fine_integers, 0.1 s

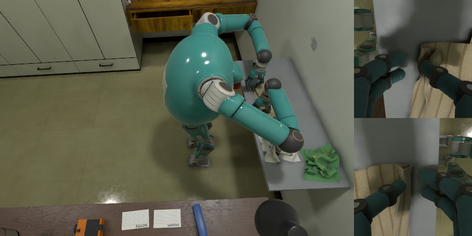R 309 -116 862, 0 0 -100, -100 1 0, 19, tips 0 -18 145, 12 17 146, -12 17 146. L 320 81 861, 0 -2 -100, 100 1 0, 19, tips 0 19 145, 12 -17 147, -12 -18 147. Base. Camera -124 -741 1840, -3 53 -85, 100 -2 -5
30918,-11583,86172,22128,-22251,-38,1850,0,-1829,14527,1151,1714,14648,-1151,1748,14633,32031,8138,86145,22035,22197,-240,1900,0,1863,14539,1152,-1735,14677,-1152,-1758,14670,0,0,0

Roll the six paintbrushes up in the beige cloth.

30766,-11583,86622,22127,-22250,-42,1833,0,-1810,14525,1152,1797,14671,-1151,1711,14621,31902,8136,86550,22041,22196,-246,1880,0,1858,14534,1152,-1752,14673,-1152,-1745,14675,1,0,0
